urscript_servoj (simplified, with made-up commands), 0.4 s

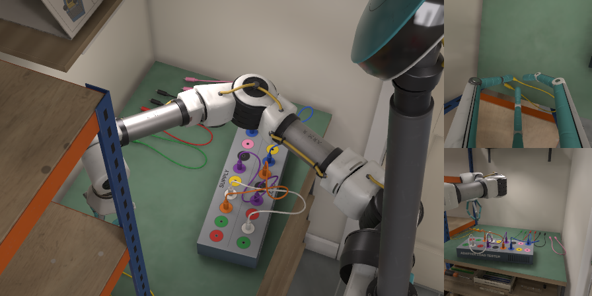R joints 105 26 -88 78 -96 93 69, 671 -64 120, 20 -6 -98, -93 30 -21, 26, tips 0 -20 200, 17 9 199, -17 9 199. Torso joints 243. Base. Camera 89 587 1486, 24 -56 -79, -92 -39 -1
servoj([1.8349, 0.4565, -1.5283, 1.3591, -1.6817, 1.6171, 1.2078])
rq_move(217)
set_thumb([0.000, -0.020, 0.200])
set_index([0.017, 0.009, 0.199])
set_middle([-0.017, 0.009, 0.199])
set_torso([0.243])
set_base([0.000, 0.000, 0.0000])

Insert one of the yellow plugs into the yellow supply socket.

servoj([1.7411, 0.3621, -1.5662, 1.2550, -1.7644, 1.5067, 1.1886])
rq_move(216)
set_thumb([0.000, -0.020, 0.199])
set_base([0.000, 0.000, 0.0001])
